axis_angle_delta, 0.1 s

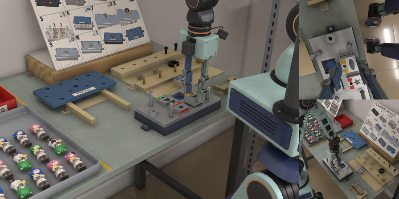R 312 111 876, 1 0 -100, -97 -25 -1, 39. Base. Camera -579 741 1436, 77 -42 -48, -47 -88 2

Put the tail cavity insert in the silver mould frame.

position: 0.0 0.0 -1.0; rotation: 0.49 -0.87 0.06 0.1; gripper: 0.1
base: 0.0 0.0 0.0
